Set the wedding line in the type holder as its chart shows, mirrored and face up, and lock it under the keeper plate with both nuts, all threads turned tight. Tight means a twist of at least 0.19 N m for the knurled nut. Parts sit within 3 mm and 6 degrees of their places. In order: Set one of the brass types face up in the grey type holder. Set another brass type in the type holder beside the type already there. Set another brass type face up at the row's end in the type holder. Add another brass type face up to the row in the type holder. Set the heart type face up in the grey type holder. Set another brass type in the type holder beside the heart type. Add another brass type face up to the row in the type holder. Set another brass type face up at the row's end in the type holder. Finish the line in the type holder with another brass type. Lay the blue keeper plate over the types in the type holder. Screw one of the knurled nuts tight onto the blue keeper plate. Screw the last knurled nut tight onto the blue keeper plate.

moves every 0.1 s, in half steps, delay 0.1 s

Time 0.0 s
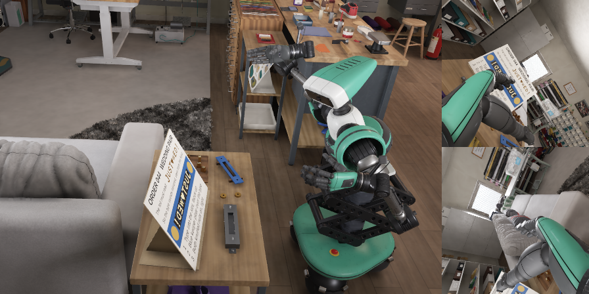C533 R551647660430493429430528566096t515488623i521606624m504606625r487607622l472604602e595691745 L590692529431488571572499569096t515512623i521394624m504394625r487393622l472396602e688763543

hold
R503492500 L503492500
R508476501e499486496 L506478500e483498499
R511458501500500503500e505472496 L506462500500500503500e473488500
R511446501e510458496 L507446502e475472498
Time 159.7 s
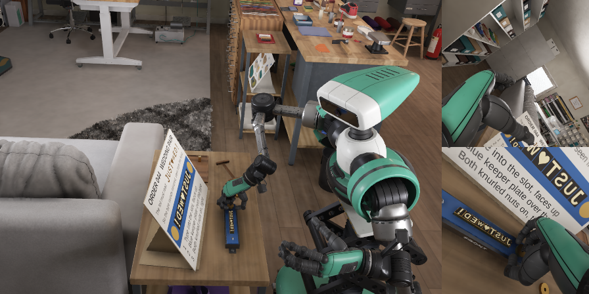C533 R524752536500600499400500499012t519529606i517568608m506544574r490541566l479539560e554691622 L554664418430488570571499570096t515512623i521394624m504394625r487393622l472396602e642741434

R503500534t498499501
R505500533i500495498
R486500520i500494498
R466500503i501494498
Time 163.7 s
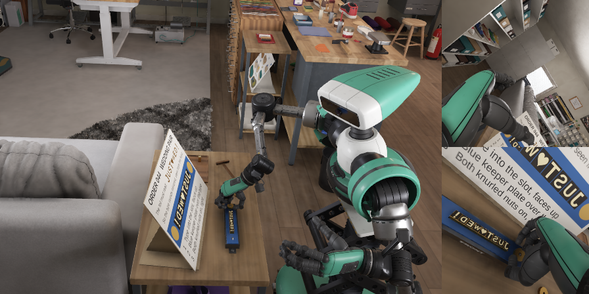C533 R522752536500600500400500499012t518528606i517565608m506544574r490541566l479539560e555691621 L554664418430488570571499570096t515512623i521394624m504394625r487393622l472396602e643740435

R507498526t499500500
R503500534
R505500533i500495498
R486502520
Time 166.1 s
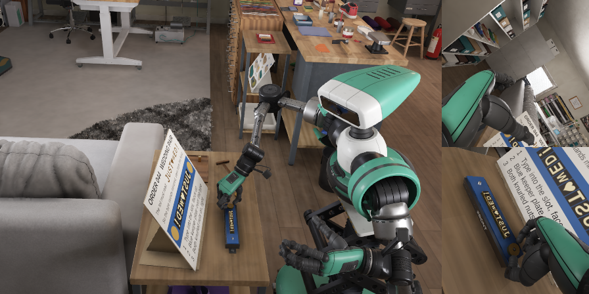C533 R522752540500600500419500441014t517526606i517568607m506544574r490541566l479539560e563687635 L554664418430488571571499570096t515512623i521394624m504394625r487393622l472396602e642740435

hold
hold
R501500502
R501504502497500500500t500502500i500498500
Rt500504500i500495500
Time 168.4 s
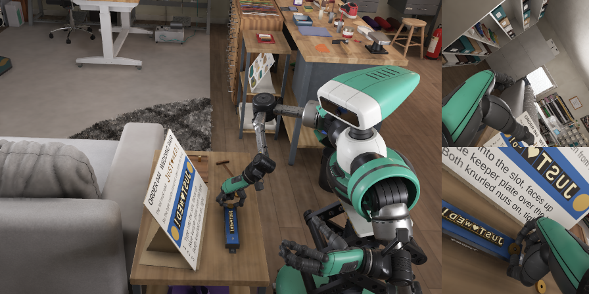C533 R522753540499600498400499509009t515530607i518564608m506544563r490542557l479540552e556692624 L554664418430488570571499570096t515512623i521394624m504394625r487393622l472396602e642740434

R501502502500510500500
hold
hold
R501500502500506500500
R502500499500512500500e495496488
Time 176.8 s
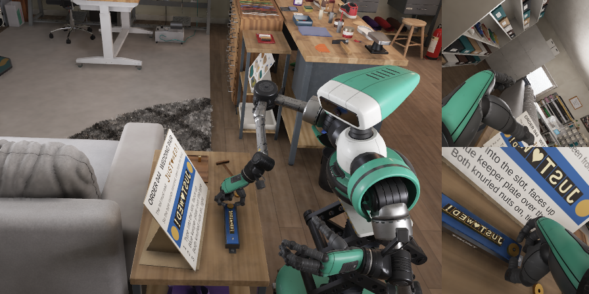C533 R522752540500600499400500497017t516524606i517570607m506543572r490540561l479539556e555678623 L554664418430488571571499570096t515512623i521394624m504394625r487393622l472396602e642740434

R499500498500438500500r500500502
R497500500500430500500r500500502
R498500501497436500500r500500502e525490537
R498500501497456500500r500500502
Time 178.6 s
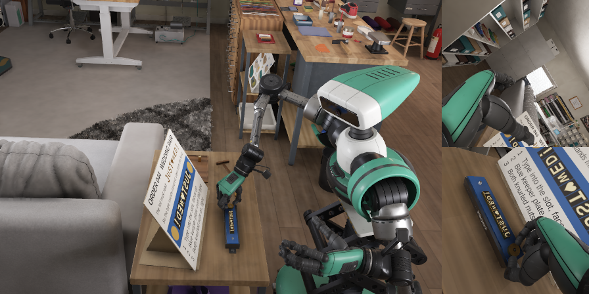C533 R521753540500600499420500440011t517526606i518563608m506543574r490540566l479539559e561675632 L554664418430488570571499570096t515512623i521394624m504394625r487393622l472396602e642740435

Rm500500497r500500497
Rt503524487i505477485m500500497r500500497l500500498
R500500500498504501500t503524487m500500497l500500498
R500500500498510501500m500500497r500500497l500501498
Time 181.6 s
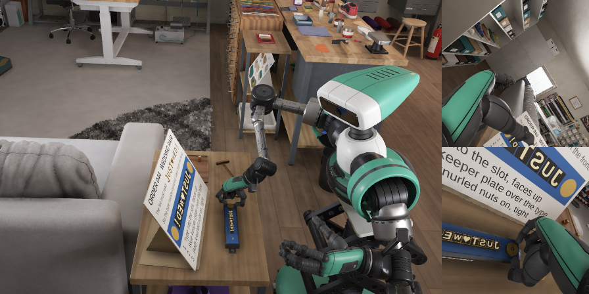C533 R523752541499600499405499531016t513525608i517569608m506544566r490542559l478541553e552679615 L554664418430488571571499570096t515512623i521394624m504394625r487393622l472396602e642740434

R500500500498494501500m500500505r500500504l501498503
R500500500498484501500r500500502l501499503
R499500498500462500500r500500502
R497500497502438499500m500500501r500500502e521488548
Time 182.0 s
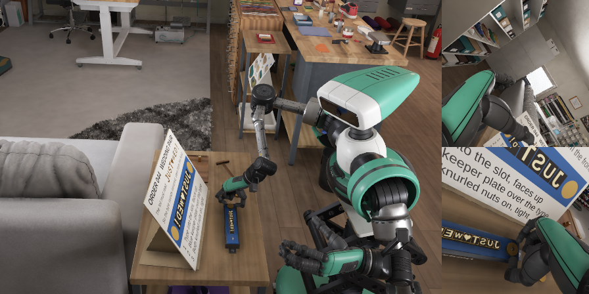C533 R523752541499600498403499526017t516524607i517569608m506543573r490541564l479539557e552679617 L554664418430488571571499570096t515512623i521394624m504394625r487393622l472396602e642740434

R497500497502418499500l500500501
R497500497500406500500r500499501e537486569
R497500497497414500500
R497498497497432500500
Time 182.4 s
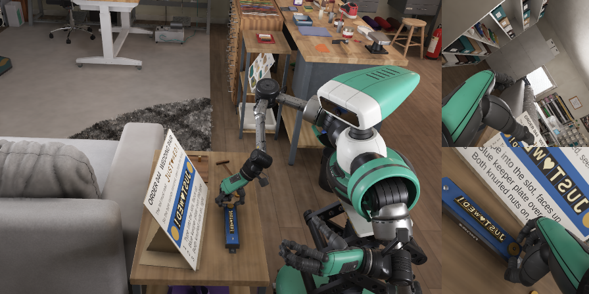C533 R522753540500600500404500471017t517524607i517569608m506543574r490541566l479539559e558677628 L554664418430488571571499570096t515512623i521394624m504394625r487393622l472396602e642740435

R499500498498458501500
R499498498498480501500
hold
hold
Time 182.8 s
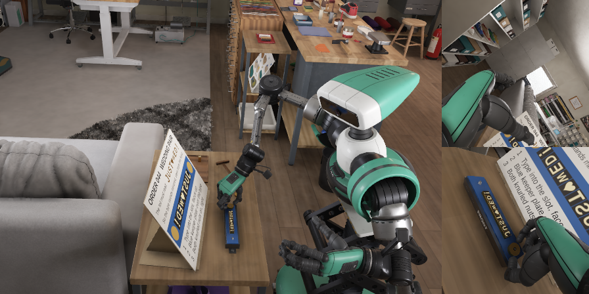C533 R522753540500600499420499441017t517524607i517569608m506543574r490540566l479539559e561676633 L554664418430488571571499570096t515512623i521394624m504394625r487393622l472396602e642740434

hold
R500502500
R498504501t501503500i501497500
R500504503502500499500t501505500i501495500
R501502502i501495500
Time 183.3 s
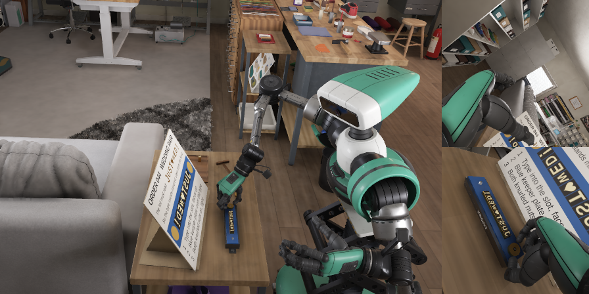C533 R521753540500600499420499440016t517525607i517569608m506543574r490540566l479539559e561676633 L554664418430488571571499570096t515512623i521394624m504394625r487393622l472396602e642740434

Rt500503500i500498500
Rt500500499i500497499
Rt501508496i502490495m500500498r500500498l500501499
Rt502517492i503483491m500500497r500500497l501500497
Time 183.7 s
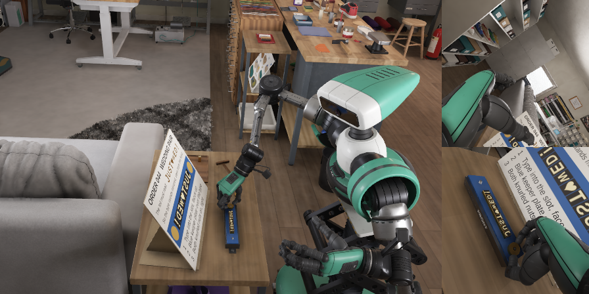C533 R522753540500600499420500440011t517528606i518565607m506543574r490540566l479539559e561676633 L554664418430488571571499570096t515512623i521394624m504394625r487393622l472396602e642740434

Rt502522489i504479487m500500497
Rm500500497r500500497l501501497
R500500500500504500500t503524488i505477487m500500497r500500497l501501497e500494500
R500500500500510500500t503523487i505477486m500500497e496496493
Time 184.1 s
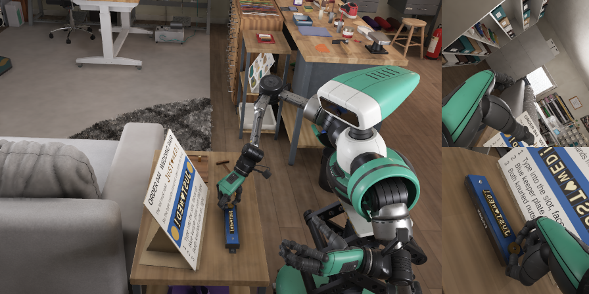C533 R522753540500600499419500441009t517530606i518564607m506543570r490540562l479540556e561676633 L554664418430488571571499570096t515512623i521394624m504394625r487393622l472396602e642740434

R500500500500522500500m500500497r500500497l500500498e495502494
R501502502500536500500
R501502502500550500500m500500497r500501497l500500498
R501502502500560500500e478506466
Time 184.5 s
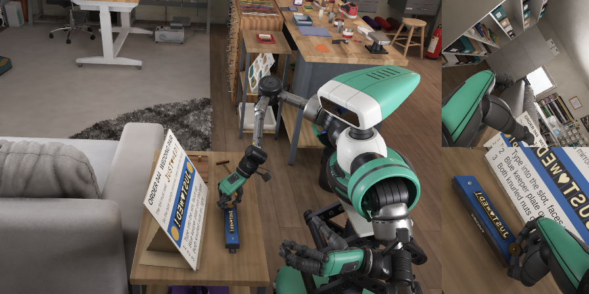C533 R522753540500600499410500457008t514530607i518564608m507543567r490540559l479540553e560676631 L554664418430488570571499570096t515512623i521394624m504394625r487393622l472396602e642740435

R503502503500564500500
R503502500501566502500m500501498r500501499l500501499
R504502499501564502500e474508446
R504502499500558500500t509523486r500501499
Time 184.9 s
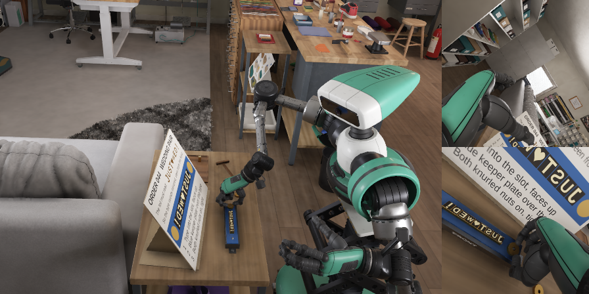C533 R522753541500600499400500502007t511531606i518563608m507544564r490541557l479540552e555678623 L554664418430488571571499570096t515512623i521394624m504394625r487393622l472396602e642740435

R503502497500546500500
R503502495500532500500
R502500493500516500500t511522487m500501499r499501499l500501500
hold
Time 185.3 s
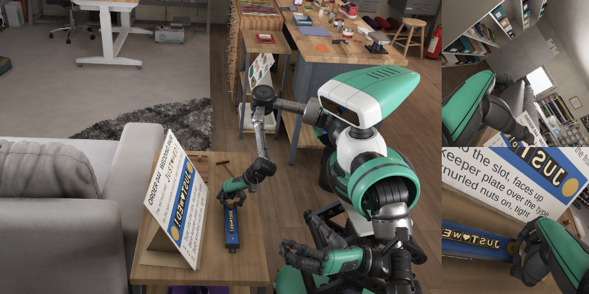C533 R523753541499600498405500531005t511532606i518561607m507544563r490542556l478541551e552680616 L554664419430489571571499570096t515512623i521394624m504394625r487393622l472396602e642740435

hold
hold
R500500497t506511495i502489494
R500500500499500498500t499500500i500499500
R500500500t499499500i500501500
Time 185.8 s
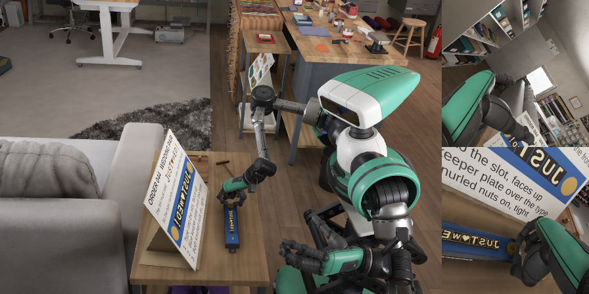C533 R523753541499600498405500531005t511533606i518561607m506545563r489543556l478542551e552680616 L554664419430488571571499570096t515512623i521394624m504394625r487393622l472396602e642740435

Rt499498500i500502500
Rt500497501i500503500
R500498500t500496501i500503500
Rt502493501i499506500m500499504r500499504l501498502
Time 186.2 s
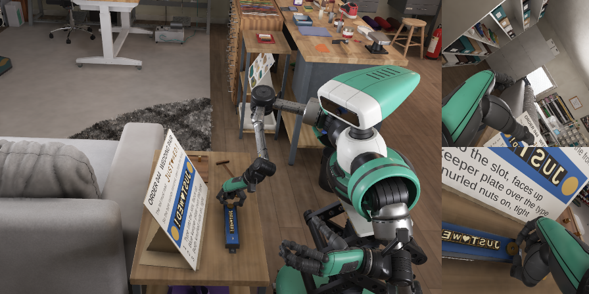C533 R523753541500600498405501531008t510531606i518563607m506545563r489543556l478542551e552680616 L554664418430488570571499570096t515512623i521394624m504394625r487393622l472396602e643740435

Rt504494500m500498507l500499502
Rt505497499m500499508r500498507l501498506
Rt504499499m500500507l500500504
R500500500500496500500m500500505r500501503l500499503
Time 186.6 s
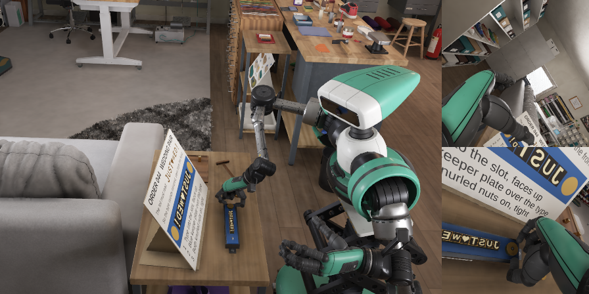C533 R523753541500600498405501532017t514524607i517569608m506543569r490541560l478540554e552680616 L554664418430488570571499570096t515512623i521394624m504394625r487393622l472396602e642740435

R500500500500486500500t502500500r500500502l500500502
R499500498500462500500r500500502e511486528
R497500497500438500500l501500502
R497498497500416500500
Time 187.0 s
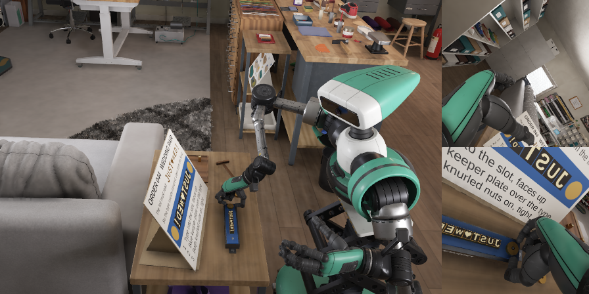C533 R523753541500600498402501519017t517524606i517569607m506543574r490541564l478539558e553679619 L554664418430488571571499570096t515512623i521394624m504394625r487393622l472396602e642740435

R496498495500406500500r500499501e535488565
R496500495498414501500l500500501
R497500497498432501500
R499500498498458501500
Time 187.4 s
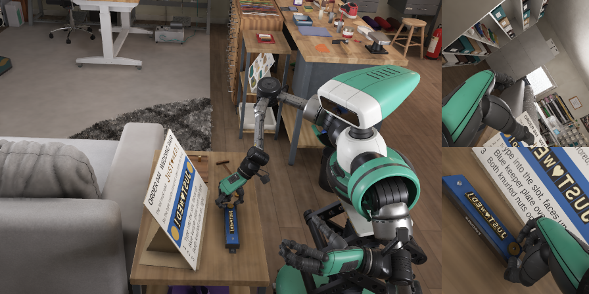C533 R522753540501600500409501458017t517524606i517569607m506543574r490540566l479539559e560677630 L554664418430488571571499570096t515512623i521394624m504394625r487393622l472396602e642740435

R499498498498480501500
hold
hold
hold
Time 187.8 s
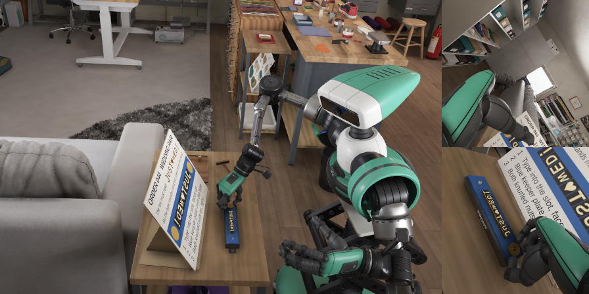C533 R522753540500600500419500441017t517524606i517569607m506543574r490540566l478539560e561676633 L554664418430488570571499570096t515512623i521394624m504394625r487393622l472396602e642740435

hold
R501502502499498498500t500503500i500498500
Rt500505500i500495500
R500500500500500500500
Ri500495500
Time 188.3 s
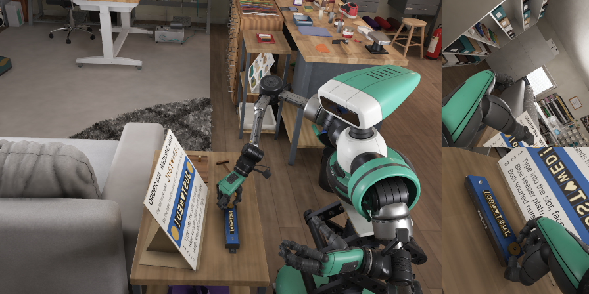C533 R522753540500600499420500440014t517527606i517567607m506543574r490540566l478539560e562677633 L554664418430488571571499570096t515512623i521394624m504394625r487393622l472396602e642740435

Rt500497500i501495500
Rt501502498i501496498
Rt501512495i502488494m500500498r500501498l501500498
R503500500t502522490i504481488m500500497r500500497
Rt503523489i505480487m500500497l501500497
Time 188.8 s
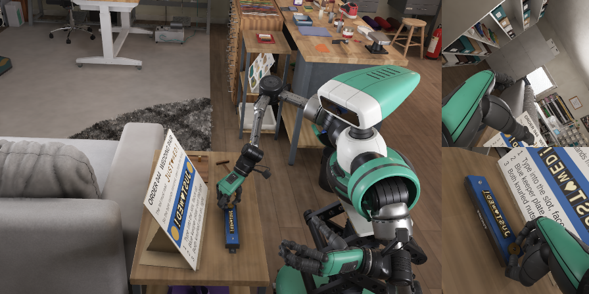C533 R521753540500600499420500440010t517529606i518563607m507543573r490540565l479539559e561677633 L554664418430488571571499570096t515512623i521394624m504394625r487393622l472396602e642740435

R503500500500504500500t503524487i505477485m500500497r500500497e499494498
R501500502500508500500t503524487m500500497r500500497l501500498
R501500502500522500500m500500497r500500497l501500498
R503500500500536500500m500500497r500500497l500500498
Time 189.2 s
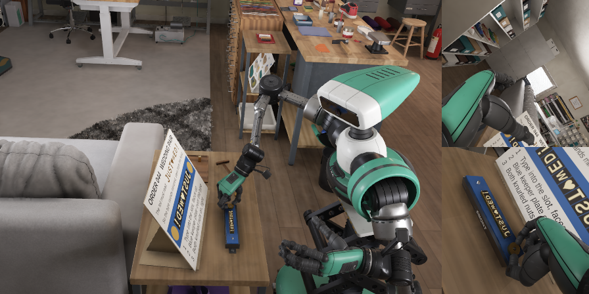C533 R522753540500600499417500444009t516530606i518563608m507543569r490540562l479539556e561676633 L554664418430488571571499570096t515512623i521394624m504394625r487393622l472396602e642740435

R503502500500550500500
R503502503500560500500i505476484m500500497r500501497l500500498e478506463
R503502503500564500500
R504502502502566499500t509523486m500500497r500501498l500501498
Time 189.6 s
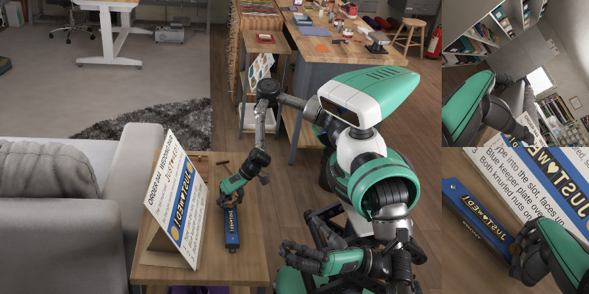C533 R522753540500600498402500478008t512530607i518563608m507544565r490540559l479540553e558678628 L554664418430488570571499570096t515512623i521394624m504394625r487393622l472396602e642740435

R506502500502564499500e474508446
R506502500501558502500
R506502498501544502500t510523486i505478485m500502499r500501499l500501499
R503502495500530500500
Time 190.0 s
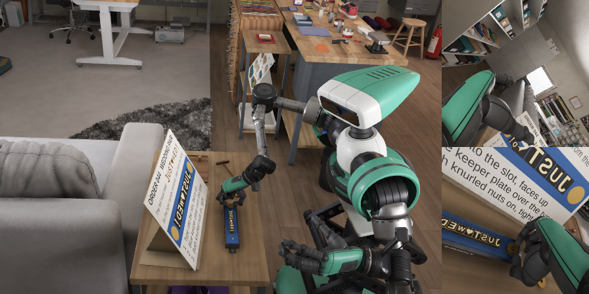C533 R522753541499600499402499521006t512532606i518561607m507544563r490541557l478540552e553679619 L554664419430489571571499570096t515512623i521394624m504394625r487393622l472396602e642740435

R502500493500516500500
Rt511522487i505479486r500501499l500501499
R501500492502502499500
hold
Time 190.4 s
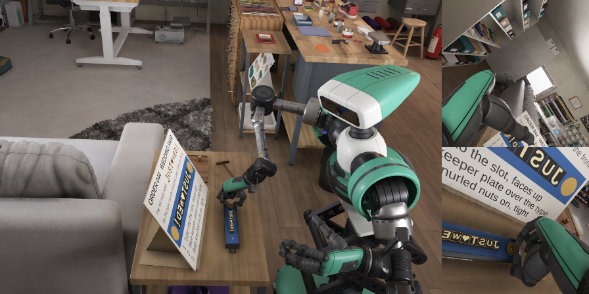C533 R523753541499600499405499531006t511533606i518561607m507545563r490542556l478542551e552681616 L554664419430488571571499570096t515512623i521394624m504394625r487393622l472396602e642740435

hold
hold
R500500497t506512495i502488494
R500500500t500499500i500499500
R500500500i500501500
